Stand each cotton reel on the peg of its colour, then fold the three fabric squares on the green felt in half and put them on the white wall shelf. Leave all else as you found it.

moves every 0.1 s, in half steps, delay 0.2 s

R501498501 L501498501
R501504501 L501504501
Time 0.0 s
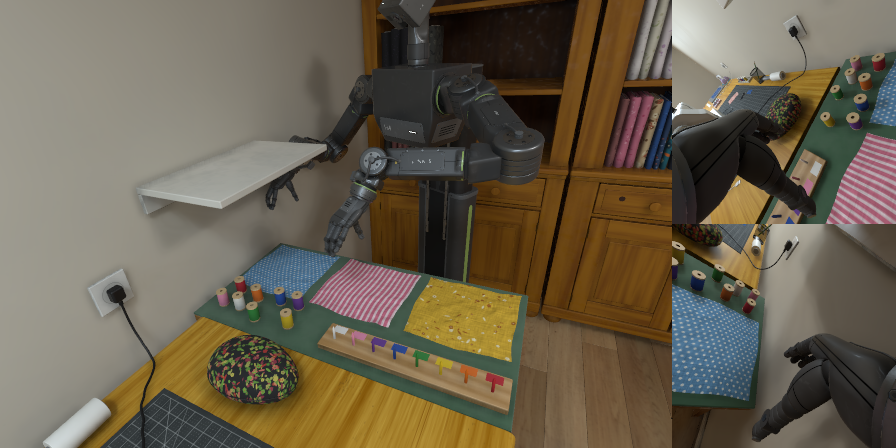C527 R443623545500600500417500444080t513490603i518589604m503590605r489590602l476588586e489600626 L496608442500600500582500557081t513510603i518411604m503410605r489410602l476412586e588560434

R501518501e499518499 L501516501e497518500
R501538501e501538499 L501536501e499538501
R501556501e501554499 L501556501e499554501
R501566501e503560500 L501566501e499562501
R501566501e501560499 L501566501e499562501
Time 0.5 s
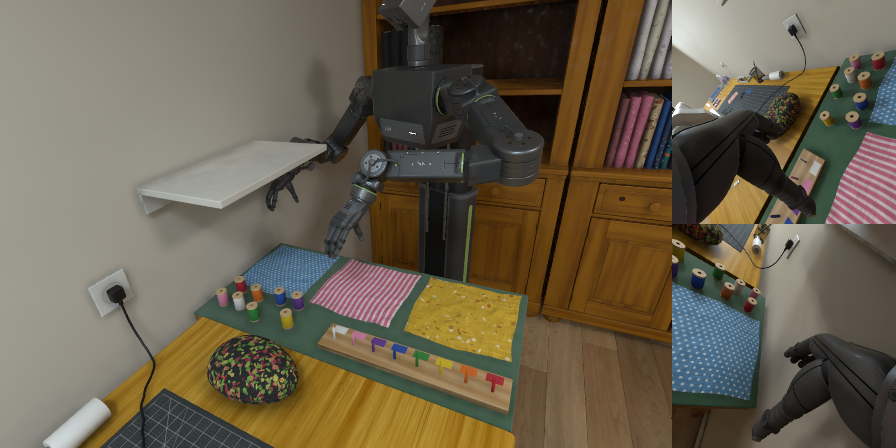C527 R443625545500600500417500444080t513490603i518589604m503590605r489590602l476588586e489601627 L496611442500600500582500557081t513510603i518411604m503410605r489410602l476412586e588562435

R501562501e501560499 L501562501e499562501
R501556501e499558499 L501558501e499560501
R501548501e496556498 L501548501e499556499
R501532501e494546497 L501532501e499542499
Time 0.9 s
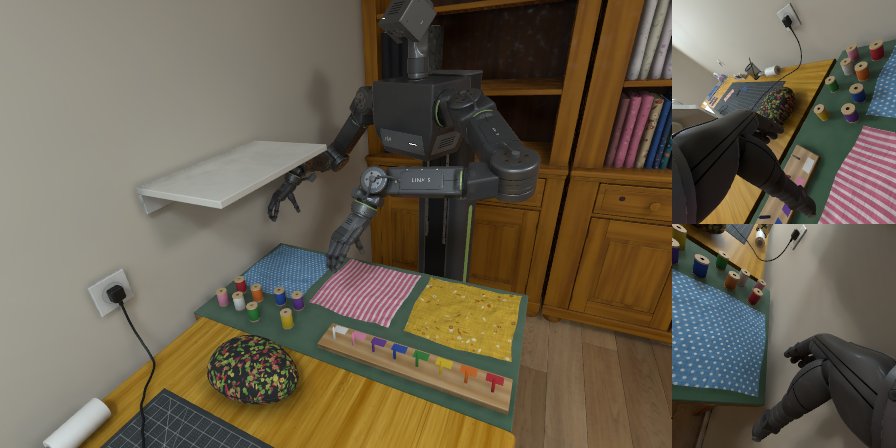C527 R443635545500600500417500444080t513490603i518589604m503590605r489590602l476588586e489611627 L496621442500600500583500556081t513510603i518411604m503410605r489410602l476412586e588571435

Re494528497
hold
hold
hold
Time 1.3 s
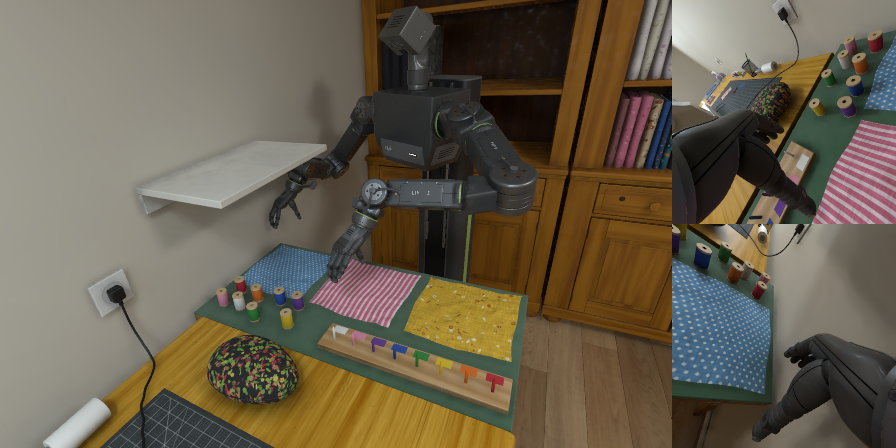C527 R443641545500600500417500444080t513490603i518589604m503590605r489590602l476588586e489618626 L496627442500600500582500557081t513510603i518411604m503410605r489410602l476412586e588578435

hold
B500502505
B501505515
B501510528
B502514541
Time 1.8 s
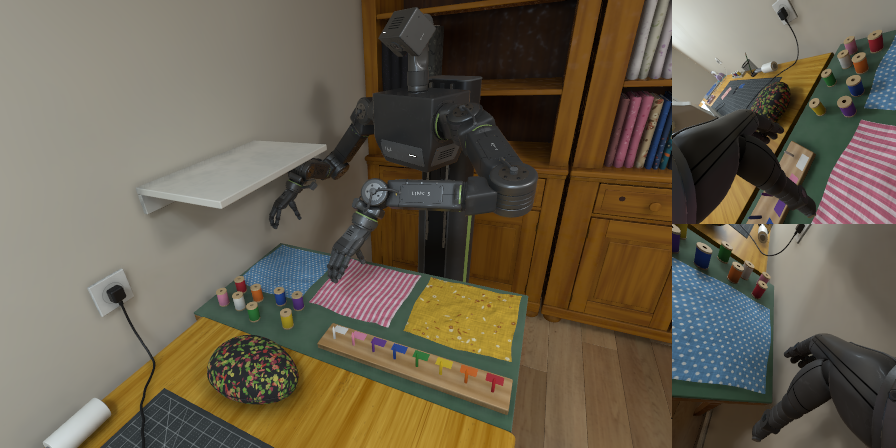C527 R443641545500600500418500443080t513490603i518589604m503590605r489590602l476588586e488618626 L496627442500600500582500557081t513510603i518411604m503410605r489410602l476412586e589578434

B502519552
B502522562
B502525570
B503526576
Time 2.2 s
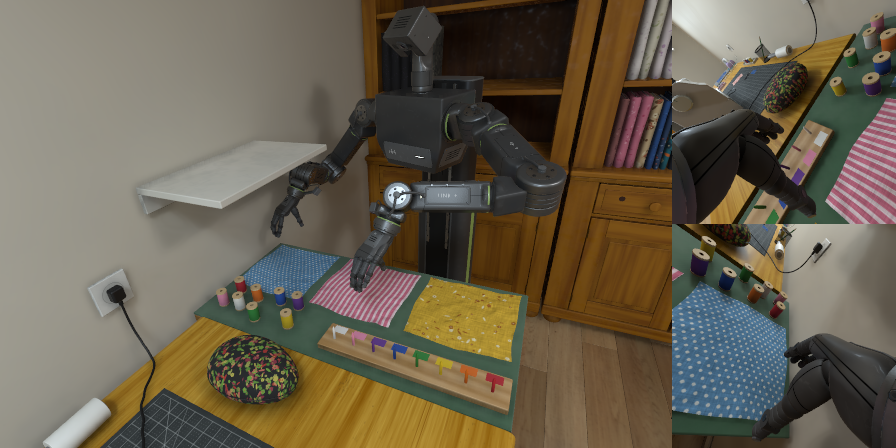C527 R448641527500600500424500435080t513490603i518589604m503590605r489590602l476588586e485618612 L512627430500600500576500565081t513510603i518411604m503410605r489410602l476412586e605578432

B503528580
B502528581
B502528580
B502527577
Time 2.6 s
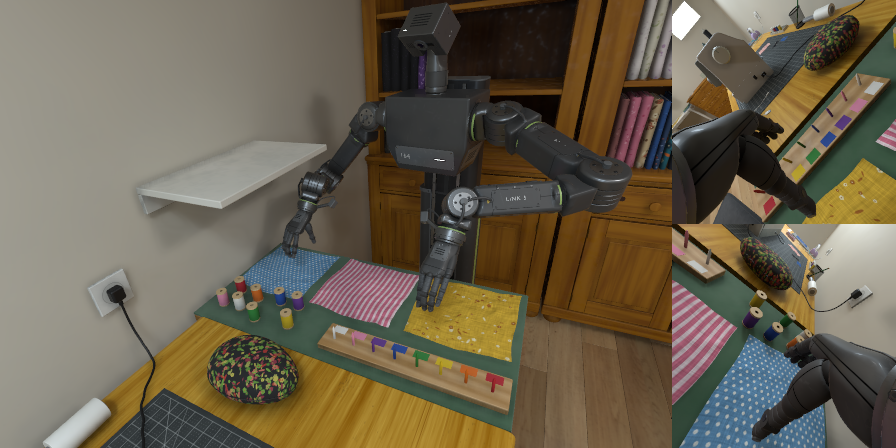C527 R464641492500600500440500420080t513490603i518589604m503590605r489590602l476588586e482618583 L546627411500600500560500580081t513510603i518411604m503410605r489410602l476412586e637578433

B502526572
B502523565
B502519555
B502515544
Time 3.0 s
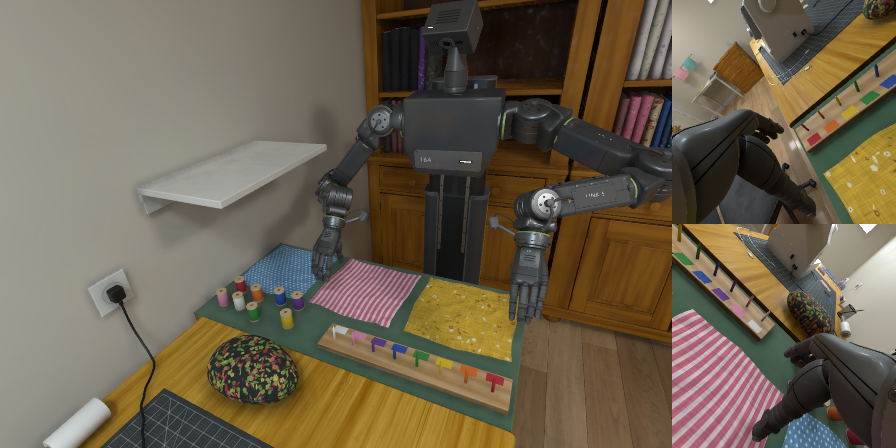C527 R488641461500600500459500409080t513490603i518589604m503590605r489590602l476588586e485618554 L587627400500600500541500591081t513510603i518411604m503410605r489410602l476412586e670578441

B501511531
B501506519
hold
hold
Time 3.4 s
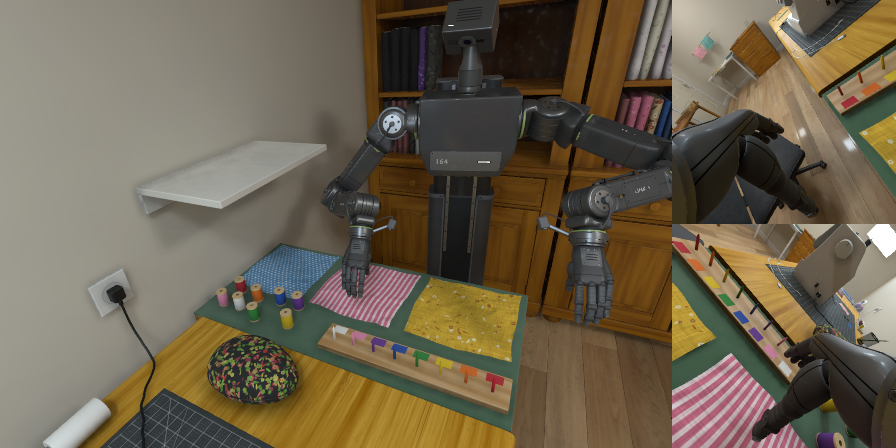C527 R506641444500600500471500404080t513490603i518589604m503590605r489590602l476588586e490618536 L612627397500600500529500596081t513510603i518411604m503410605r489410602l476412586e688578449

hold
hold
hold
hold
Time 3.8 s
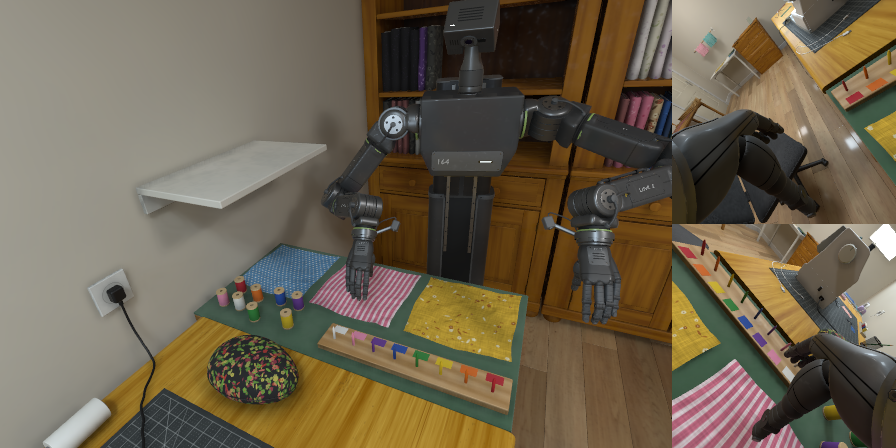C527 R507641443500600500472500404080t513490603i518589604m503590605r489590602l476588586e491618535 L613627397500600500528500596081t513510603i518411604m503410605r489410602l476412586e690579450

hold
R500498503e485496495 Le499506499
Re471490492 L500496503e500510497
Re455484487 Le500516497
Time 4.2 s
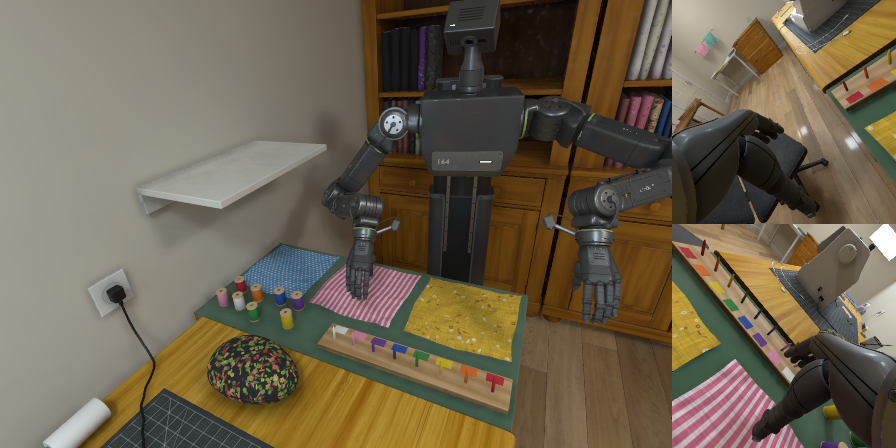C527 R507641443500600500472500404080t513490603i518589604m503590605r489590602l476588586e491618535 L614627397500600500528500596081t513510603i518411604m503410605r489410602l476412586e690579450

R500496500e447480484 Le500520497
Re441476481 Le500526497
Re441476478 Le500530494
Re441476478 Le500534494
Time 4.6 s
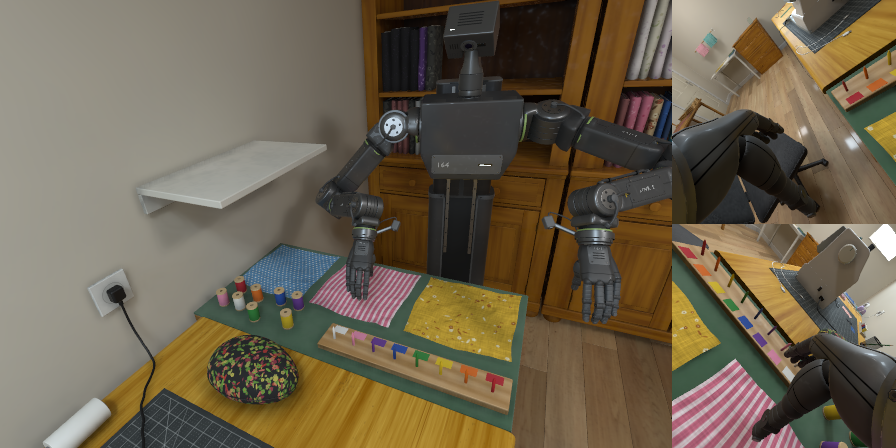C527 R507641443500600500472500404080t513490603i518589604m503590605r489590602l476588586e483616533 L614627397500600500528500596081t513510603i518411604m503410605r489410602l476412586e690581450

Re446476476 Le499536493
Re450476478 Le499538493
Re456478478 Le497538494
Re463482480 Le496538493
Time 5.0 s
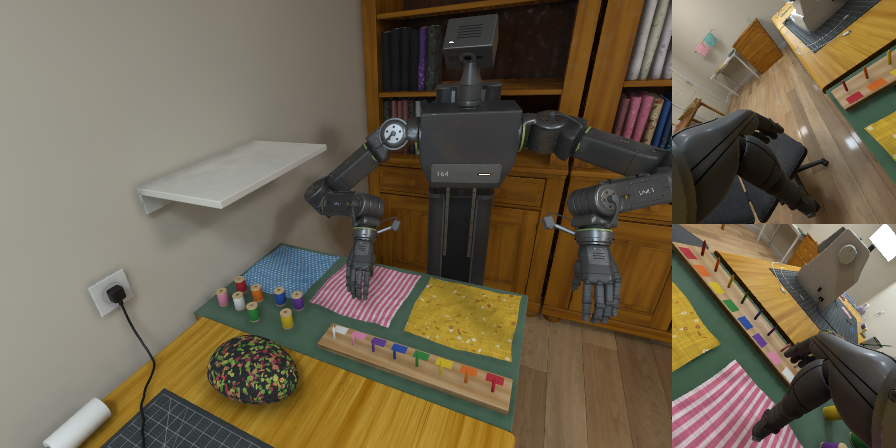C527 R507641443500600500472500404080t513490603i518589604m503590605r489590602l476588586e477613530 L613627397500600500528500596081t513510603i518411604m503410605r489410602l476412586e690585449

Re468486483 Le496538493
Re475490485 Le496536493
R500500503e479492486 L501500501e496534493
Re485494489 Le496528493
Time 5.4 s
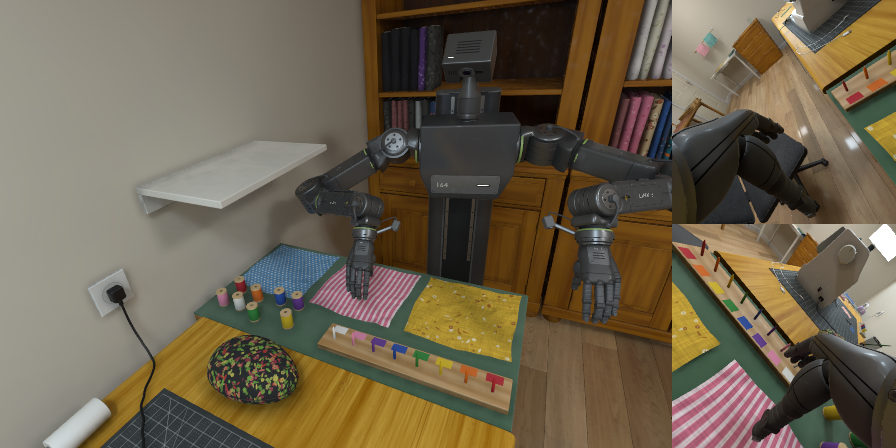C527 R507641443500600500472500404080t513490603i518589604m503590605r489590602l476588586e471610527 L614627397500600500528500596081t513510603i518411604m503410605r489410602l476412586e690591449

Re488496492 Le495524494
Re492498494 L499500501e496518496
R500500503 Le496512496
hold
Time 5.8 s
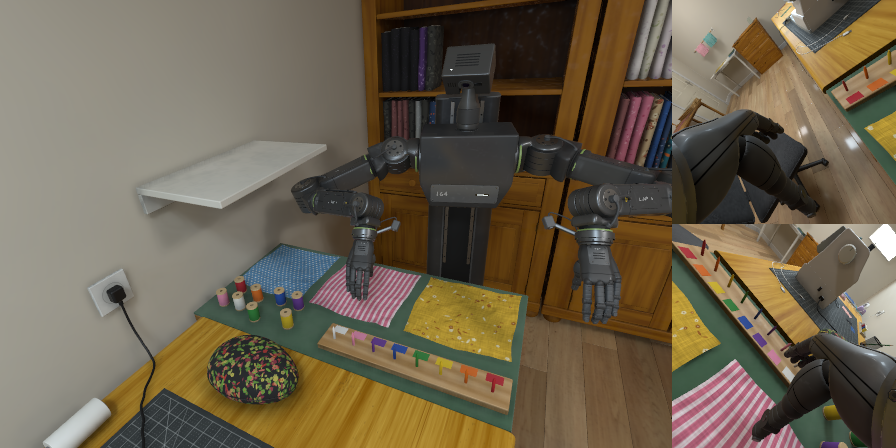C527 R507641443500600500472500404080t513490603i518589604m503590605r489590602l476588586e468609525 L614627397500600500528500596081t513510603i518411604m503410605r489410602l476412586e690595448

hold
hold
L501500501
hold
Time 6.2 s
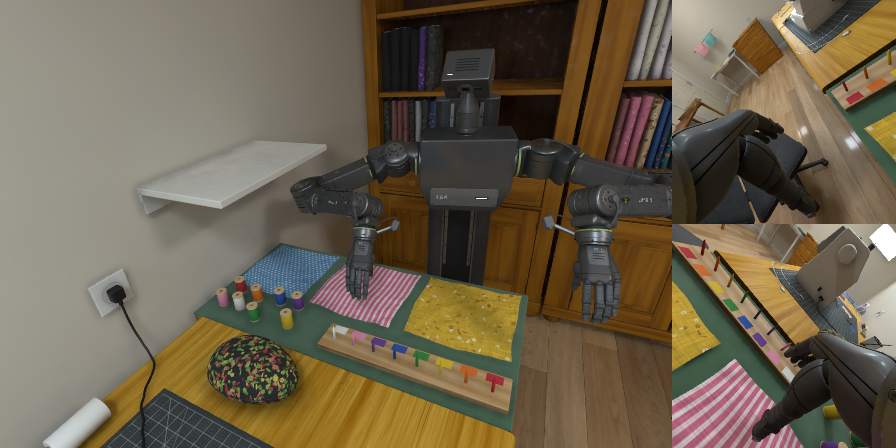C527 R507641443500600500472500404080t513490603i518589604m503590605r489590602l476588586e467609525 L613627397500600500528500596081t513510603i518411604m503410605r489410602l476412586e690597448

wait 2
Rr500495501l500499500
Ri501500500m501500500r500472498l501485506
Ri502500500m502500500r501448478l504459500
Rr502453460l506447479
Rr501474458l504462462
Rr501493476l501485465
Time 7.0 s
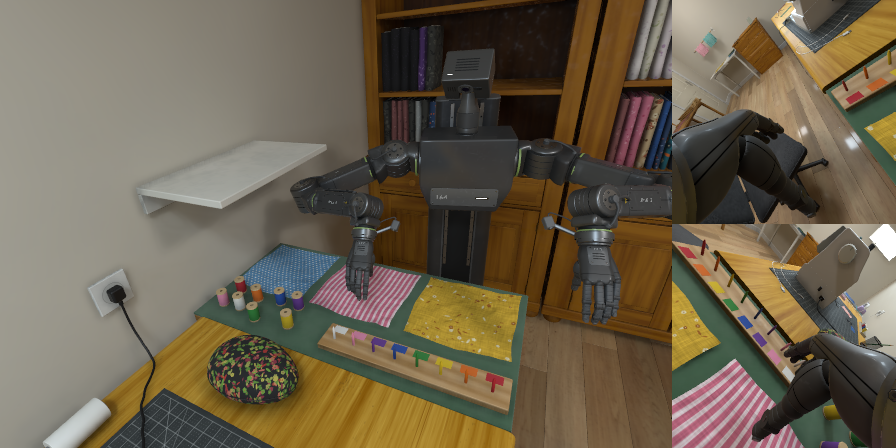C527 R507641443500600500472500404080t513490603i519589604m504590605r491560599l478571591e467609525 L613627397500600500528500596081t513510603i518411604m503410605r489410602l476412586e690597448

Rr500499493l500500483
Rr500500496l501501494
R494498500t500505501i500492501m500495500l501500497
R483498499500502500500t500510501i500487501m500489500e496484504
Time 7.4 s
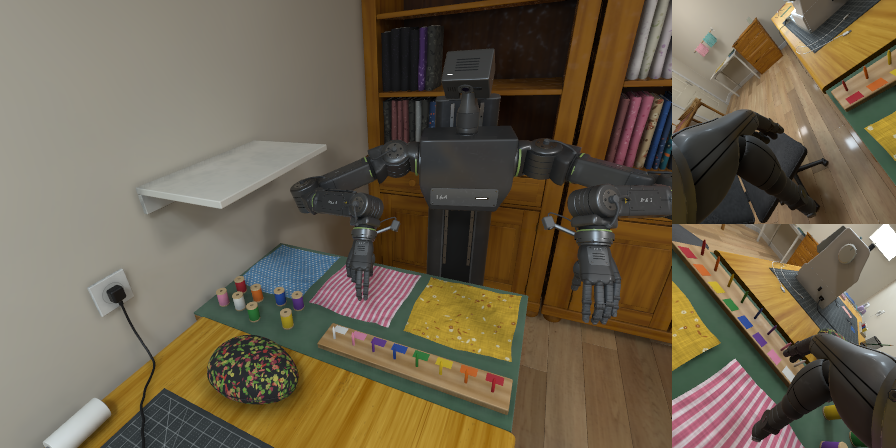C527 R507641443500600500472500404080t513489603i520589604m505590605r491534559l481532553e467609525 L613627397500600500528500596081t513510603i518411604m503410605r489410602l476412586e690597448

R465498497500504500500t500511501i500486501m500488500l500500499e489468515
R442500496500508500500t500512500i500496500m500488500e486456523
R421500494500510500500t500505500i500496500m500495500e487458531
R401500493500514500500t500505500m500496500
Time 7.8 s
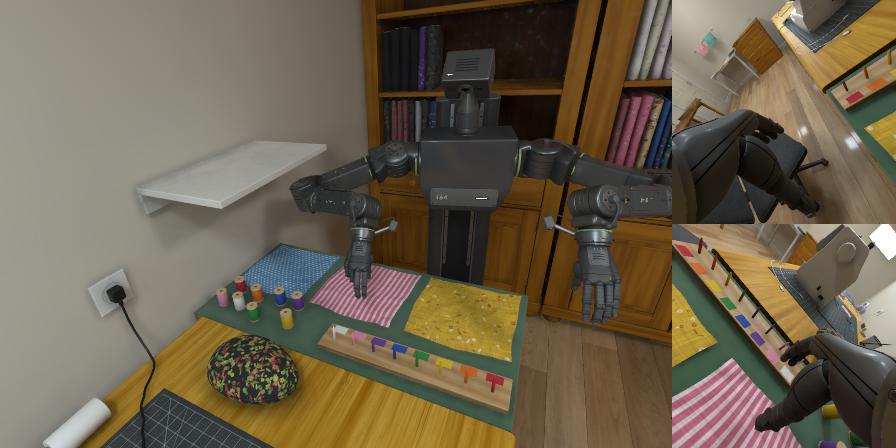C527 R505641443500600500472500404067t513498605i520577606m505580605r491534556l482533550e466607526 L613627397500600500528500596081t513510603i518411604m503410605r489410602l476412586e690597448

R387500492500514500500t500507500i500495500m500497500r500500499
R380498491499516501500t500502500i500499500m500498500
R376498489499516501500
R376498489499516501500
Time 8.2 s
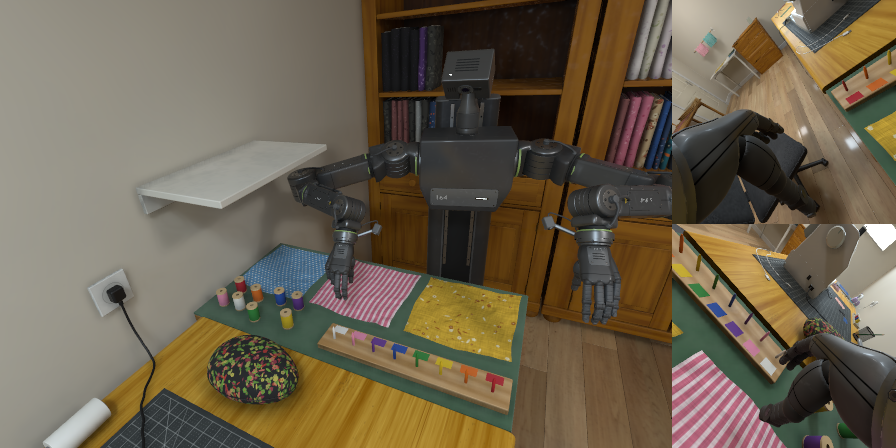C527 R492641442500600501466501406054t513506605i520573606m505573605r491534556l482533550e465601531 L613627397500600500528500596081t513510603i518411604m503410605r489410602l476412586e690597448

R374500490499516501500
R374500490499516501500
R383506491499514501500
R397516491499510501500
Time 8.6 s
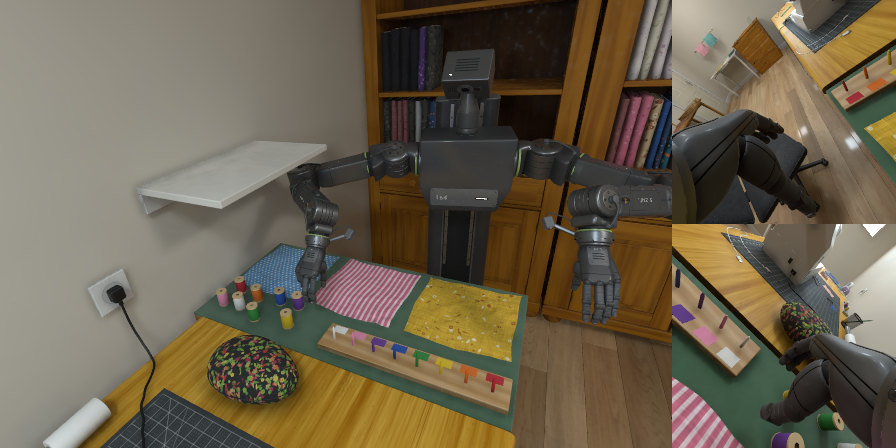C527 R473642440500600500458500409053t513506604i520573606m505573605r491534555l482533550e464599535 L613627397500600500528500596081t513510603i518411604m503410605r489410602l476412586e690597448

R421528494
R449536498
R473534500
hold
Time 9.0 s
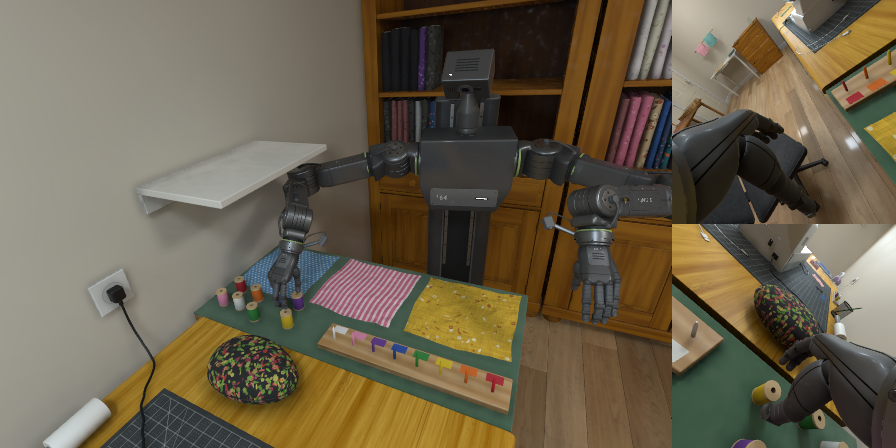C527 R456644438501600500453500412053t513506604i520573606m505573605r491534555l482533550e464599535 L613627397500600500528500596081t513510603i518411604m503410605r489410602l476412586e690597448

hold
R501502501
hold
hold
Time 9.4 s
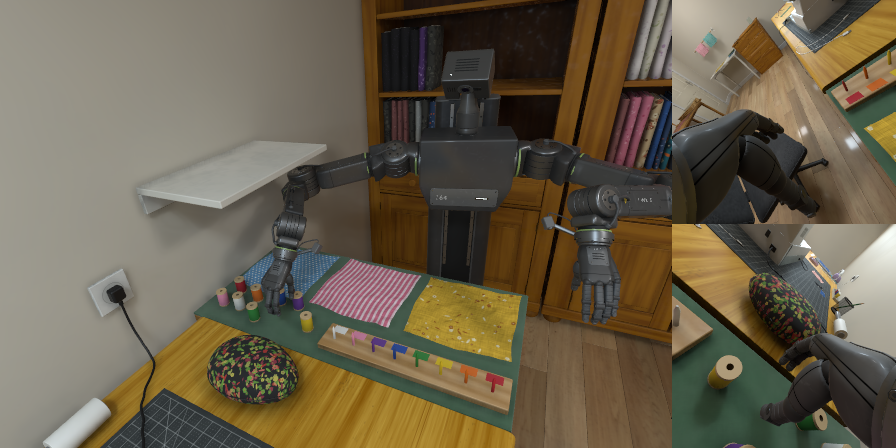C527 R453648438500600500453500412053t513506604i520573606m505573605r491534555l482533550e464600534 L613627397500600500528500596081t513510603i518411604m503410605r489410602l476412586e690597448

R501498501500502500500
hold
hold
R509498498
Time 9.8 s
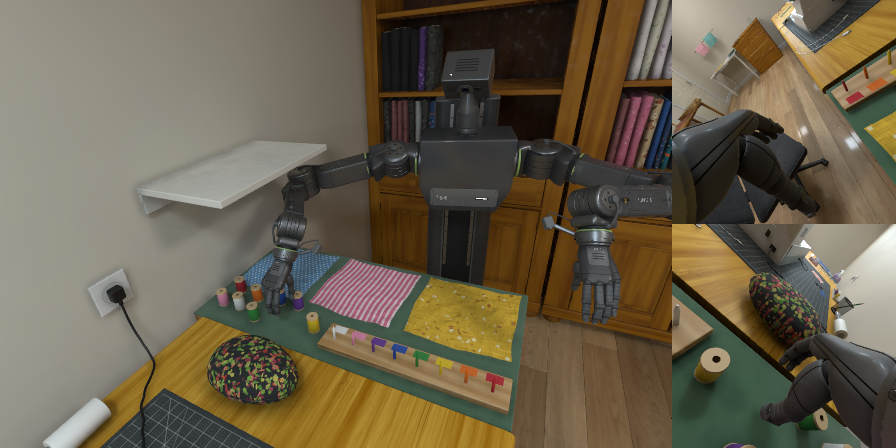C527 R453648438500600500452500412053t513506604i520573606m505573605r491534555l482533550e464600534 L613627397500600500528500596081t513510603i518411604m503410605r489410602l476412586e690597448

R517496495
R530496491
R542494489
R553492487
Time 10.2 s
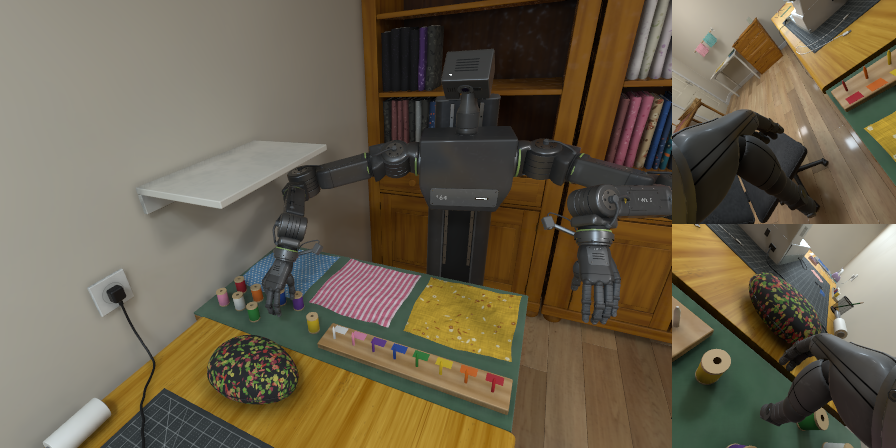C527 R453648438500600500452500412053t513506604i520573606m505573605r491534555l482533550e464601534 L613627397500600500528500596081t513510603i518411604m503410605r489410602l476412586e690597448

R560492483
R564492481
R564494481
R556510484
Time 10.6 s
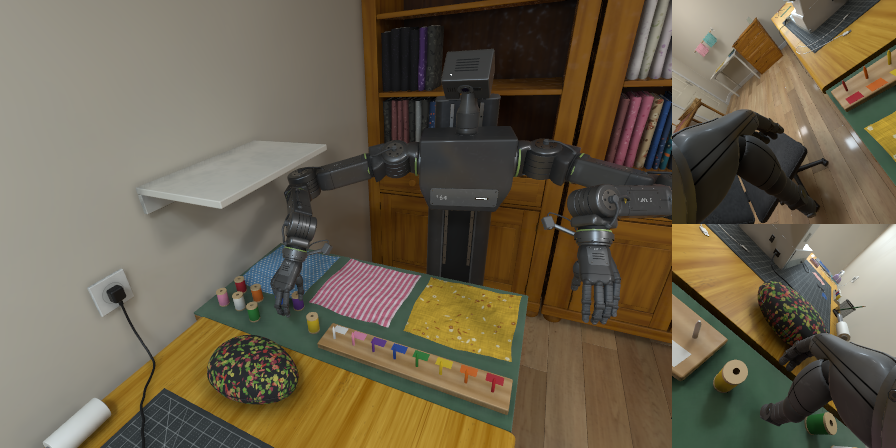C527 R460647435500600500452500412053t513506604i520573606m505573605r491534555l482533550e465602532 L613627397500600500528500596081t513510603i518411604m503410605r489410602l476412586e690597448

R543526488
R529544493
R516550496
R507544499
